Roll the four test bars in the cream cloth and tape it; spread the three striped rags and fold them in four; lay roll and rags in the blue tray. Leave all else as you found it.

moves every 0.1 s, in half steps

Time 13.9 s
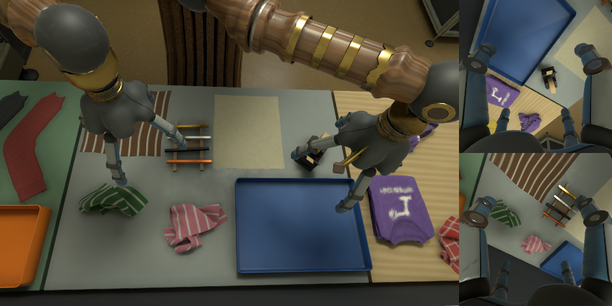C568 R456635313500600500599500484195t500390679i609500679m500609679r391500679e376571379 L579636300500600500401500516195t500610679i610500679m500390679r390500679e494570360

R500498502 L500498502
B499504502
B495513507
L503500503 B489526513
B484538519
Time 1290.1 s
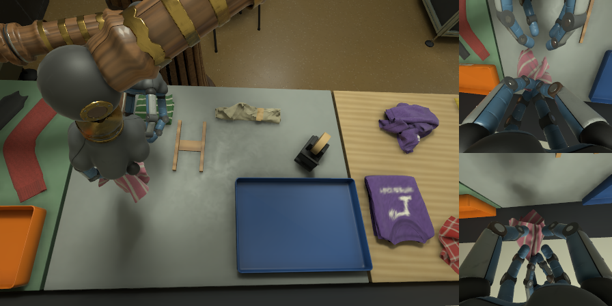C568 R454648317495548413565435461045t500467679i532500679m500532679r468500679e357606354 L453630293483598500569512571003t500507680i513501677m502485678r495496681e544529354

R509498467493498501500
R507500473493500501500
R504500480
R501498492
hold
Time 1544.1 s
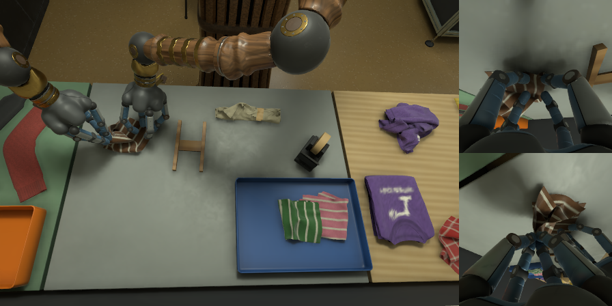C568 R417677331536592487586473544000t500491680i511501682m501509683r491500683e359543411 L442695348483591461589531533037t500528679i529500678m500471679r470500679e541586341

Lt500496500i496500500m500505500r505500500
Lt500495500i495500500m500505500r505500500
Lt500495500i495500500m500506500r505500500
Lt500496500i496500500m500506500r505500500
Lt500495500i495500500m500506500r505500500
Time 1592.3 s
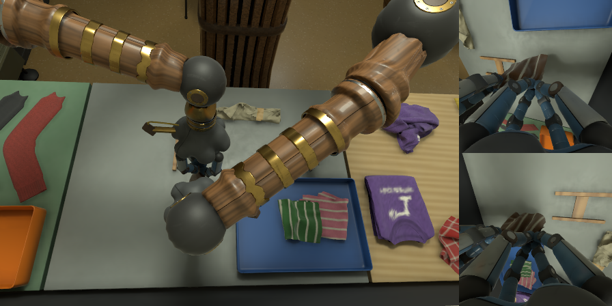C568 R493655303496598482570516569000t500485680i508497680m496502680r484497678e400560346 L494656277495596526570522432001t500507680i511500681m498486680r490498681e574561326

R536518450497500507500 L538518451499500508500e490528504
R534518454497500507500 L534520454499500508500e482530506
R531518461497500507500 L528518460497500507500
R524514469497500507500 L521514470498500506500
R518512477498500506500 L517510479498500506500
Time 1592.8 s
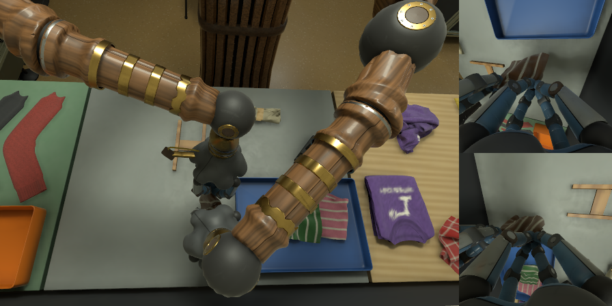C568 R501661290489598481569521569000t500485680i508497680m496502680r484497678e415563337 L501661264488596526568527432001t500507680i511500681m498486680r490498681e572567327

R509504489 L512506492
hold
hold
R503498503
L503498503
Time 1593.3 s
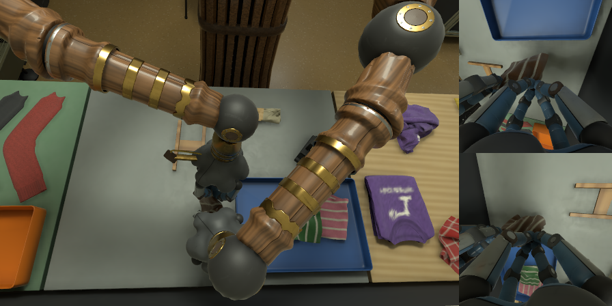C568 R502661289488597481569522569000t500485680i508497680m496502680r484497678e417563336 L502663263487596525568527432001t500507680i511500681m498486680r490498681e572568327

hold
hold
R504500502
hold
hold
hold
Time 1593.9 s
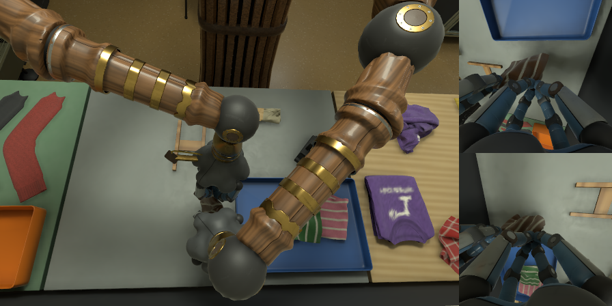C568 R502662289488597481569522569000t500485680i508497680m496502680r484497678e417563336 L502663262487596525568527432001t500507680i511500681m498486680r490498681e572568327

hold
hold
hold
hold
R513512501500500506500 L514510502500500506500
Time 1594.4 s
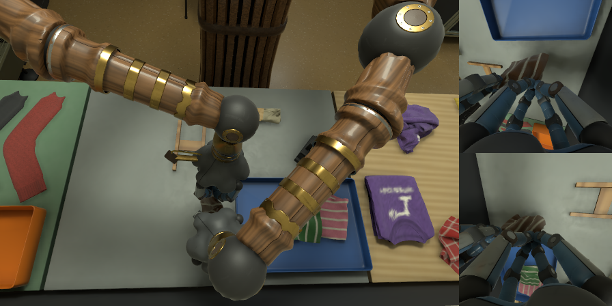C568 R502662289488597481569522569000t500485680i508497680m496502680r484497678e417563336 L502663262487596525568527432001t500507680i511500681m498486680r490498681e572568327

R527526498499500513500 L527522498502500512500
R543536496499500517500 L540532497502500516500
R547540496500500520500 L546536498499500519500
R546536498499500519500 L548536500499500519500
R545530501499500517500e590516477 L547530502499500519500e547532507
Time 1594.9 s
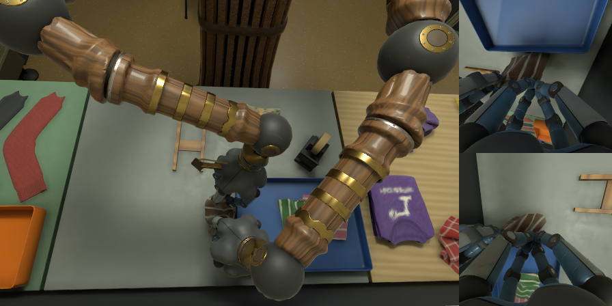C568 R512671287474595481565532569000t500485680i508497680m496502680r484497678e437568329 L512671261474593525563537432001t500507680i511500681m498486680r490498681e586576327

R546526504499500517500 L546526504499500517500e543526507
R547524502498500514500 L546524504500500515500
R544520503 L544520503
R540514502 L542514502500500504500
R538510503 L537512505
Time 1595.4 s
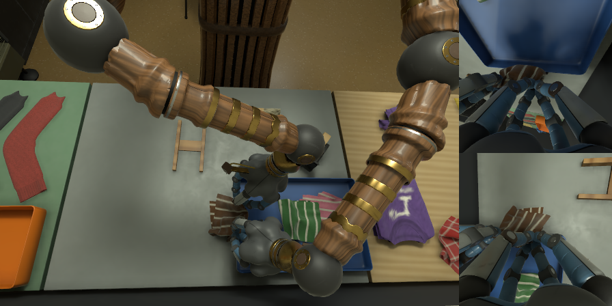C568 R523677287464591481562538569000t500485680i508497680m496502680r484497678e455572326 L523678261464590526559543431001t500507680i511500681m498486680r490498681e599581329

R538510503 L537510505
R536510502 L538508503
R536510502e541508500 L538508503
R538510503 L538510503499500497500
R538510503499500497500 L537512505500500496500
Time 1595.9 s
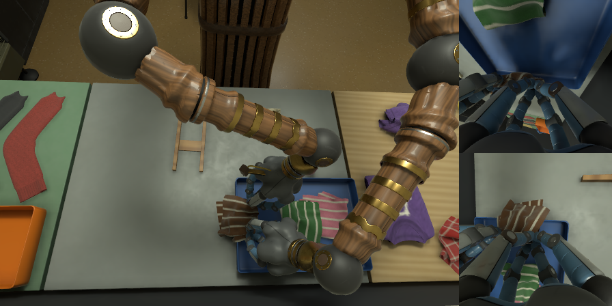C568 R534681287464591481561538569000t500485680i508497680m496502680r484497678e466575326 L534681261464590525559543431001t500507680i511500681m498486680r490498681e606583331

R538512503500500496500 L537512505500500494500e496502500
R534512501499498493500 L535512504500500494500e494500500
R532512502 L532512502500500496500e492504499
R532514502500500496500 L532514502500500496500
R532516502500500494500 L532514502499500493500
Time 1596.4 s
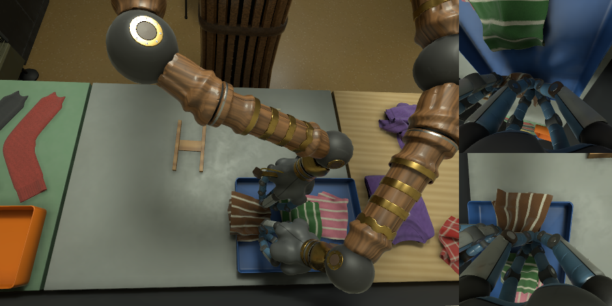C568 R544685287468593481563536569000t500485680i508497680m496502680r484497678e474579327 L544685261468591526561540432001t500507680i511500681m498486680r490498681e609583331

R527518503499500491500 L531516504499500491500
R525518502499500491500 L526518504501500492500
R525516502499500493500 L523518503500500494500
R521514502499500493500 L519516501499500493500
R514512502 L516510504
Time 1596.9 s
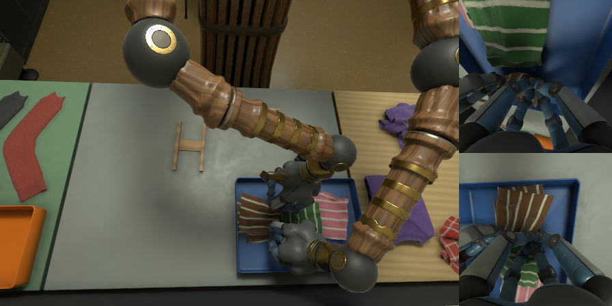C568 R552690287474595481565532569000t500485680i508497680m496502680r484497678e477583328 L551691261474593525563536432001t500507680i511500681m498486680r490498681e609585332

R506506502499500497500 L507504505499500497500
hold
hold
hold
hold
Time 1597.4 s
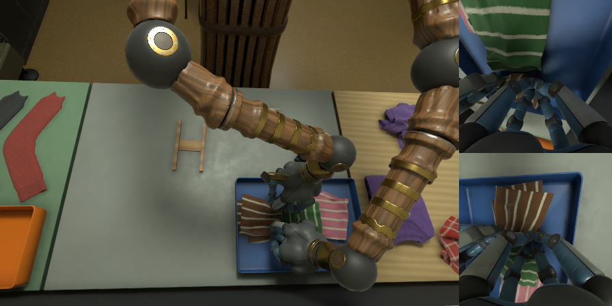C568 R553691287475595481565531569000t500485680i508497680m496502680r484497678e477584329 L552692261475593525564535432001t500507680i511500681m498486680r490498681e610585332

hold
R495496502 L497496503
hold
R495498502 L496496505
hold
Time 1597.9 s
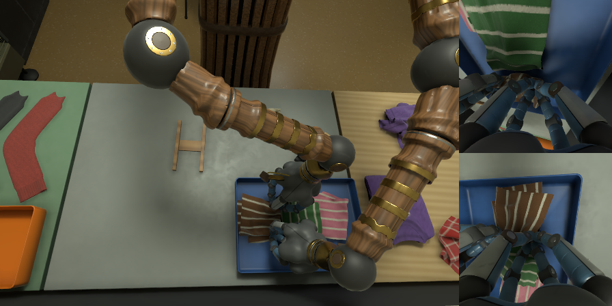C568 R552691287475595481565531569000t500485680i508497680m496502680r484497678e477584329 L552691261475594525564535432001t500507680i511500681m498486680r490498681e610585332

hold
R504502502500500504500e525498502 L506500502500500504500
R511506500501500509500 L512504503501500509500
R517506501500500515500 L516508502500500515500
R516506502499500519500 L514510502499500519500
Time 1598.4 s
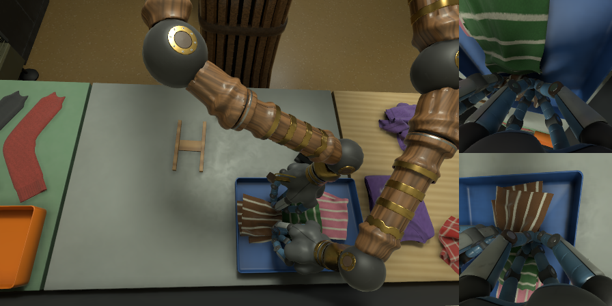C568 R554692287467593481562536569000t500485680i508497680m496502680r484497678e485584329 L554693261467591526560541432001t500507680i511500681m498486680r490498681e612587333

R512508503498500514500 L512510503499500517500
R506508502500500511500 L507506505500500511500
R499504502500500506500 L498502504500500506500
L497500503499500502500
hold
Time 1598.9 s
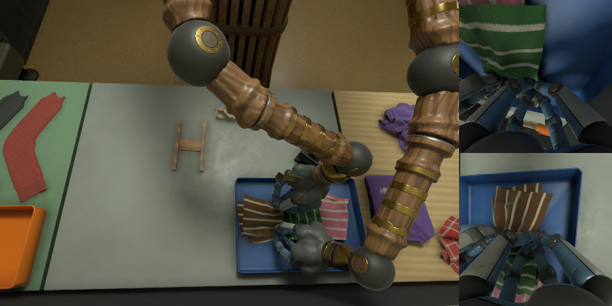C568 R555694287461590481560541569000t500485680i508497680m496502680r484497678e494585332 L555695261460588526557545431001t500507680i511500681m498486680r490498681e613591335

hold
R498498504501500498500 L499496502498500499500i461500471r538502471
R500498506503500499500t500521486i472503478m504475484r526503482 L499496502496498498500t500480486i469500477m502530479r530502476
R500498506503502497500t500506494i493503491m504495493r510503493 L500496500497498497500t500498494i491500491m502511491r509502490
R500498506503502497500t500494499i513503499m504516500r495503500 L500496500497498497500t500513499i509500497m502494498r490502497
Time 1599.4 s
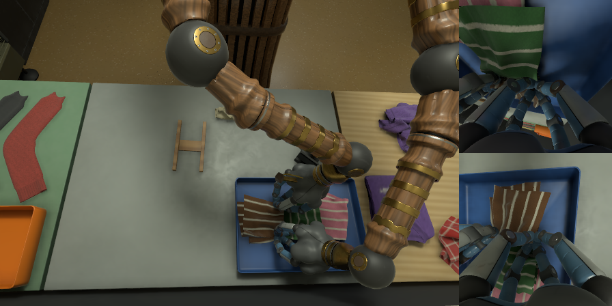C568 R556694288462591483561539569000t500485679i508497679m496503681r484497678e493586332 L556694260461589524558543431002t500508679i512501680m498487679r490499680e615591335

R498496506t500491500i516503500m504522499r492503501 L498496499496498498500t500515501i513499499m502489500r486501499
R498496506503500499500t500490501i515502501m504519497r491502502 L500498500496498498500t500516501i513498500m502487502r485501501
R500496506503502497500t500495501i508501502m501513500r495501502 L500496500496500498500t500507500i508499501m501492502r492500501
R500498506503502497500t500499500i502500501m500505501 L500498500496500498500t500505501i502500501m500498501e489494495
R500498506503502497500 L498498499496498498500e491494496
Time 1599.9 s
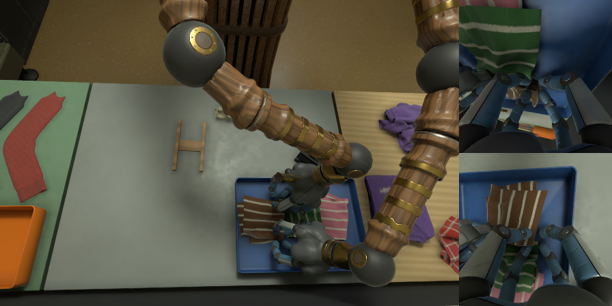C568 R556694289463592486562536570029t500475679i524500679m500524678r475500679e492586331 L556694259463590521560540431028t500523678i525500678m500475679r476500678e617589335

R500496506503502497500t500501500 L498496499497498497500t500503502
R500488504502500494500m500499500 L502488501499500493500i499500500
R503480503502500490500 L504480502498500488500t500503502
R501470503499500487500 L504470502499500487500t500501500
R500464506500500485500 L502464501500500485500t500499500
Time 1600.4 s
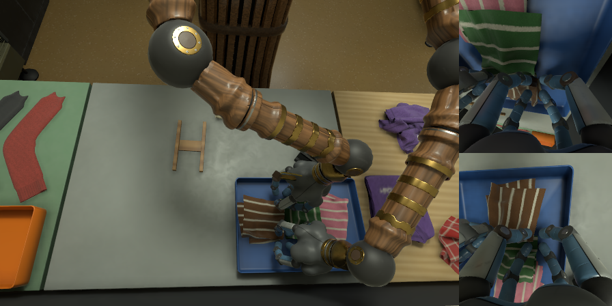C568 R557689290471595487565529570028t500476679i524500679m500524679r476500679e486584330 L557690258471594519563534430030t500526679i524500679m500476679r476500678e618585334

R495458507501500483500e449480487 L497456501501500483500t500498499
R493456506501500481500e444478488 L492454503500500480500
R491452507501500481500 L490450502500500480500
R492450510501500481500 L490448502501500483500
R491456507500500485500 L493454501501500487500
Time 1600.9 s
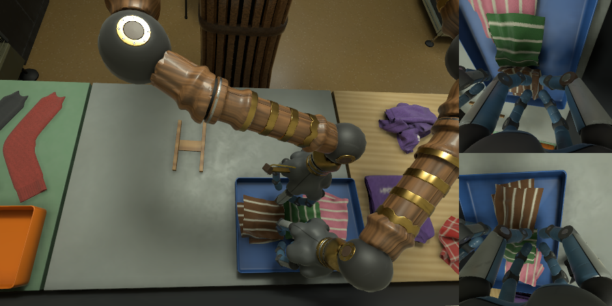C568 R556677291488598487569518570028t500476679i524500679m500524679r476500679e470579327 L556678258486597518568523431028t500524679i524500679m500476679r476500678e616573330

R491466505500500489500 L495466502500500489500e469476485
R496482505 L495480502
hold
hold
R499498502
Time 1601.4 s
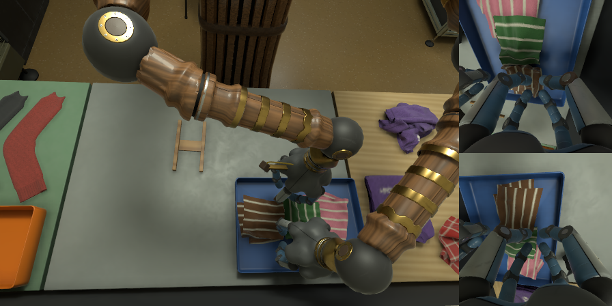C568 R556674292491599487570516570028t500476679i524500679m500524679r476500679e464577326 L556674258490598518569520431028t500524679i524500679m500476679r476500678e615569329

R497500501501500498500 L498500504501500498500
R494508498501500492500 L494508504499500491500
R491520496501500483500 L492518503499500482500
R488528493502500475500 L490528504499500476500
R488534493501500470500e436540519 L486534503499500471500
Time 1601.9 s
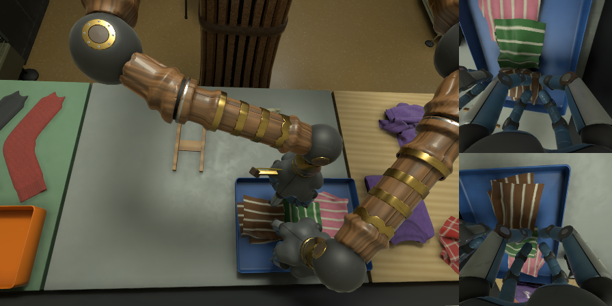C568 R555678290502599489571507570028t500476679i524500679m500524679r476500679e457582328 L555679258500598518571513431028t500524679i524500679m500476679r476500678e607570328

R488536493500500468500 L488536504499502467500
R492532494500500468500 L491532505498502469500
R494530498500500474500 L496530505497500475500
R500528500501500483500 L500528504497500481500
R502526501501500487500 L502526505496500488500
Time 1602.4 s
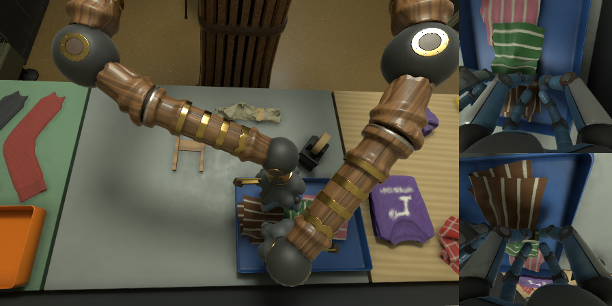C568 R554687289525596490570489570028t500476679i524500679m500524679r476500679e443593335 L554688258524596517572494431028t500524679i524500679m500476679r476500678e587576327

R504524502498500488500 L502524505496502488500
R503520503499500487500 L502518505497502486500
R501514503499500487500 L502512505498500488500
R506508502 L509506504499500493500
R513504501 L514504504
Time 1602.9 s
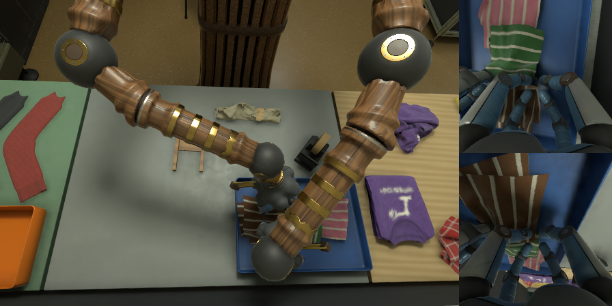C568 R556692288535593489569482570028t500476679i524500679m500524679r476500679e439600339 L556693258534593516570486430028t500524679i524500679m500476679r476500678e580581329

R521500502 L520500504e495502502
R523500503 L524498506
R523500503 L523496503
R520498504e522498494 L520498504
R516498502e518496494 L516498504
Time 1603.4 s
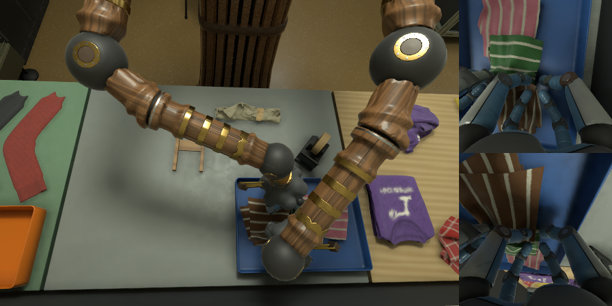C568 R561692288535593489569483570028t500476679i524500679m500524679r476500679e444600338 L561693258534593515570486430028t500524679i524500679m500476679r476500678e584579328

R513496501 L514496504
R509492504500500504500 L509490504500500504500
R505484504498500510500 L506482502500500511500
R504474506497500512500 L506472502501500513500
R504464506497502512500 L506464502502500512500
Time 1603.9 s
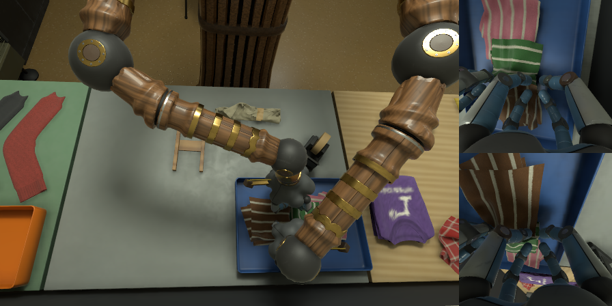C568 R563688289528595488570488570028t500476679i524500679m500524679r476500679e448596335 L563689258527595516571491430028t500524679i524500679m500476679r476500678e592576327

R503460508500502511500 L504460502502498510500
R501462507500500511500 L502460501501498509500
R501468507 L500466500501500507500
R501472507498500504500e508480490 L502474501502500505500e500490500
L499484502
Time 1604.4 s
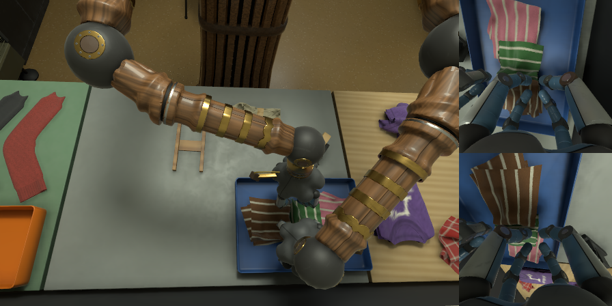C568 R563680290522597487571493570028t500476679i524500679m500524679r476500679e451590332 L564681257521596517572497430028t500524679i524500679m500476679r476500678e599569327

R498494504
hold
hold
R492486508502500505500t500497500i503500500m500502500r498500500 L504488506501500503500t500497500i497500500m500503500r502500500
R487474516505500509500t500492500i508500500m500508500r493500500 L509478510502500505500t500492500i495500500m500505500r507500500
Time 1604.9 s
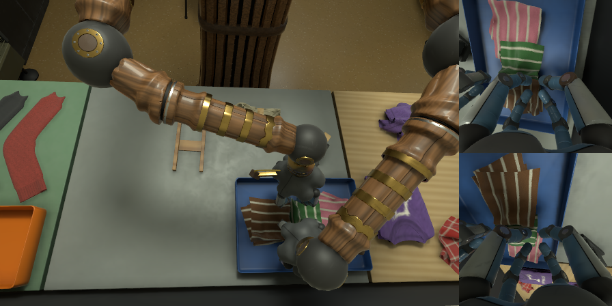C568 R562678291520597488571494570030t500475679i525500679m500525679r475500679e451588331 L564679258520596518572498430025t500522679i522500679m500477679r477500679e600568327

R482464523508498512500t500487500i513500500m500513500r487500500 L516470513502500505500t500495500i495500500m500506500r510500500
R478462532509498515500t500484500i517500500m500517500r483500500 L519468517504498506500t500495500i495500500m500506500r505500500
R476458538508498516500t500483500i518500500m500518500r482500500 L521466517505498509500t500496500i494500500m500506500r505500500
R473458543510498517500t500483500i519500500m500519500r481500500 L522470520507500509500t500498499i496500498m500504498r504500498
R472462547510500517500t500483500i519500500m500519500r481500500e506466490 L526476522505500509500t500491495i486500492m500515492r515500492
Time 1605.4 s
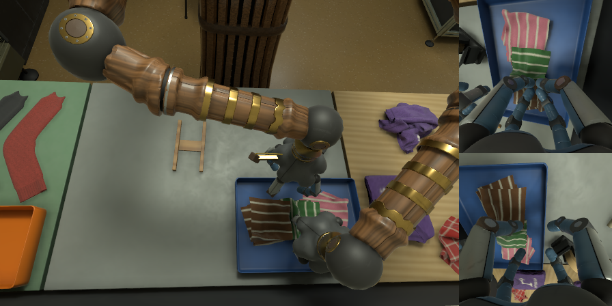C568 R555668301507600496571498570081t500449679i550500679m500550679r450500679e451581329 L569672262513597522572506431009t500515678i514500678m500486678r486500678e612563328

R471468549509500515500t500486500i515500500m500515500r485500500 L528484522506498507500t500498499i496500498m500505498r504500498
R473474556507500509500 L529492525508498508500t500493496i489500494m500511494r510500494e524502506
R472478562 L531498530508500506500t500498499i497500499m500504498r502500499
R468480571 L537500535508500506500t500499500i499500500m500501499r501500500
R466480581e465496507 L541502541508500506500
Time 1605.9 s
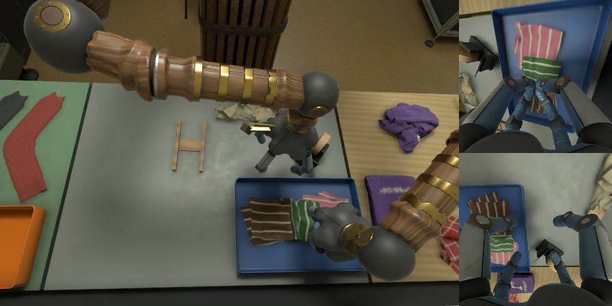C568 R547662317502600499571499570104t500438679i561500679m500561679r438500679e445576329 L578671270507596528572515432006t500513678i512500677m500488677r488500677e624562331

R468482588e469494507 L544504544507500505500t500499500r501500500
R469484591 L546506545507500505500
R471488592 L544508544508498506500t500500501i501500500m500499500r499500500
R470490587 L538508544508498506500t500498499i498500499m500502499r502500499e534514516
R475492581 L531508539508500506500e528512516
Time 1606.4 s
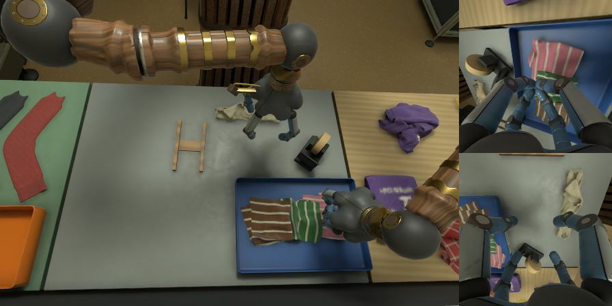C568 R539658341502600499571500570104t500438679i562500679m500561679r438500679e436577331 L590673282502594534571522434006t500513678i512500677m500487677r488500677e639563337

R477496575 L526510537508500506500t500501500i501500501m500499501r499500501e521514513
R481502568 L520516536507500503500t500501501
R482508564 L515520532
R485516563 L513528531504500500500
R486520559e503514503 L510534532504500500500
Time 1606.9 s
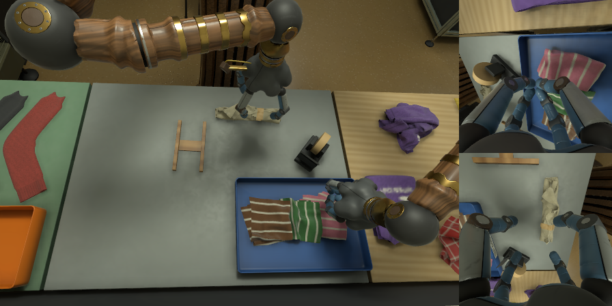C568 R535660357502600499571499570104t500438679i562500679m500561679r438500679e434580333 L595678290500592539571527435008t500514679i513500678m500486678r487500678e646566341

R486520555e503512503 L507538529504500500500
R488520549e502518505 L507536525504500500500
R490520539e501520507 L505530519
R493514527e502514505 L502522516
R496506516e498508504 L501510509
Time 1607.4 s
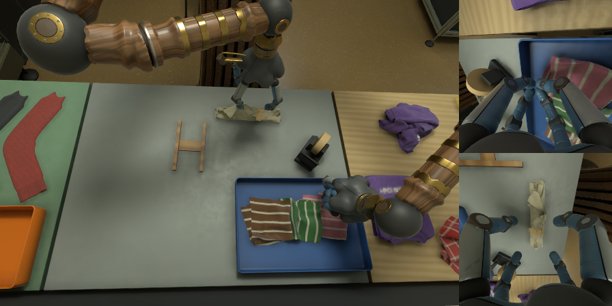C568 R533665368501600499571499570104t500438679i562500679m500561679r438500679e435585334 L597687295500591541571529436008t500514679i513500678m500486678r487500678e646572343

hold
hold
hold
L501510503503500499500
R499500502 L503522503504500500500
L503528503504500500500
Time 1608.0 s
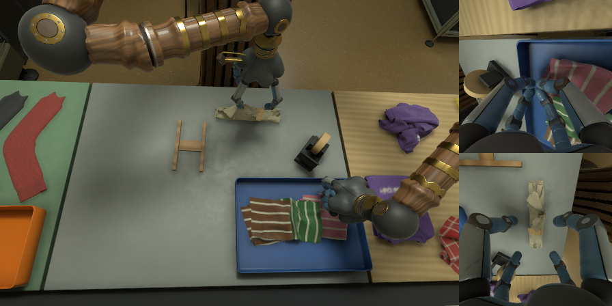C568 R533665369501600500571499570104t500438679i562500679m500561679r438500679e435585334 L597691296500590543571530436008t500514679i513500678m500486678r487500678e645574343

L504524502504500500500e475522492
L501518503
L499510502
L499508502
L499508502
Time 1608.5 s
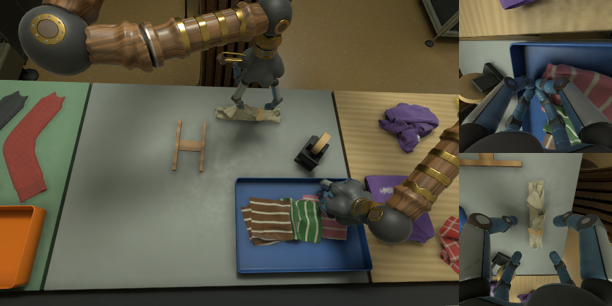C568 R533665369501600500571499570104t500438679i562500679m500561679r438500679e435585334 L598695296500589545571532437007t500512678i513500678m500486678r487500678e642578342

L498506504
Lt500503501r499501501
Lr498501501
Lt500504502
Lr497501502
L498502506498500499500t500504503
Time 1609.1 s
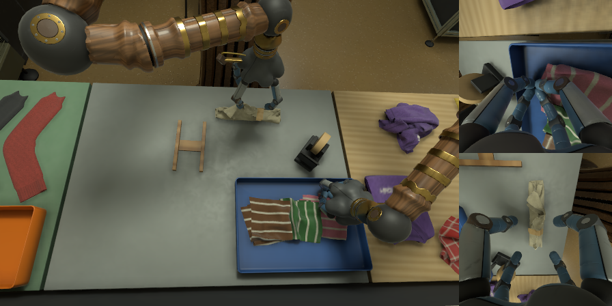C568 R533665369501600500571499570104t500438679i562500679m500561679r438500679e435585334 L598695296500589545571531437006t500512678i514500678m500486679r488499678e642578342

L496500505496500500500t500505503
L491500505r497502502
L487502505
L485502505t500505502r497501501
L485504505
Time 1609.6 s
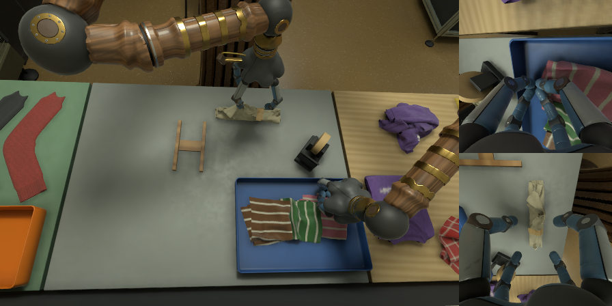C568 R533665369501600500571499570104t500438679i562500679m500561679r438500679e435585334 L596695296500590543571530436008t500514679i514500678m500486679r487500679e643577342

L485504505t500504502
L485504505
L485504505
L484504506r497500502
L484504506e484504491
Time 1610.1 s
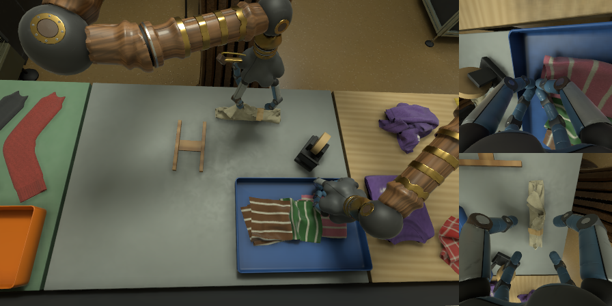C568 R533665369501600500571499570104t500438679i562500679m500561679r438500679e435585334 L593695297500590543571530436008t500514679i514500678m500486679r486500679e642578342

L485504505t500504503
L490504504
hold
hold
L498504506498500510500t500505502
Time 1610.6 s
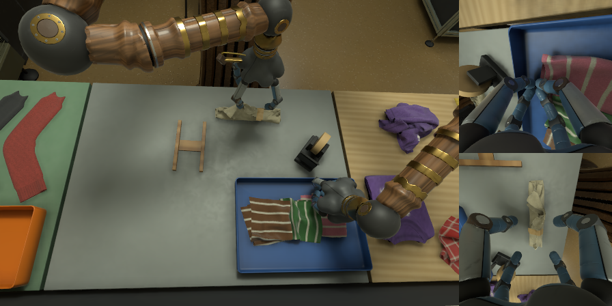C568 R533665369501600500571499570104t500438679i562500679m500561679r438500679e435585334 L592695297501590543571530436008t500513679i514500678m500486679r486500679e641577341

L498504506497500518500
L502502505497500523500
L502502505496500524500
L502502505494498524500r498500500
L500502504496498520500
